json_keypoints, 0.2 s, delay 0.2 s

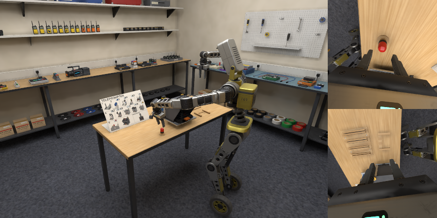R 389 -189 388, 0 0 -100, -98 20 0, 42. L 498 377 97, -8 -25 -97, 95 -31 0, 54. Base. Camera -322 1621 874, 49 -77 -39, -84 -53 -1
{"right": {"points": [389.4, -188.9, 507.9, 419.4, -195.1, 387.9, 359.0, -182.9, 387.9]}, "left": {"points": [507.8, 407.0, 212.4, 532.9, 365.6, 96.5, 462.4, 388.9, 96.7]}, "base": [0.0, 0.0, 0.000]}

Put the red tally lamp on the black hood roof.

{"right": {"points": [389.5, -189.2, 507.7, 419.7, -195.5, 387.7, 359.3, -183.1, 387.7]}, "left": {"points": [506.7, 408.8, 209.6, 531.9, 367.3, 93.7, 461.4, 390.5, 93.9]}}
